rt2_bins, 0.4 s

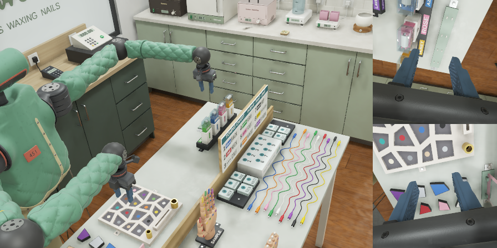R 513 -21 202, 0 0 -100, 98 -21 0, 50. L 622 745 248, 4 13 -99, -97 23 -1, 45. Base. Camera 1163 -902 1246, -31 76 -57, 94 32 -9

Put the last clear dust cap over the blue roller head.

0 128 128 128 128 128 128 138 116 143 121 128 128 128 150 128 128 128
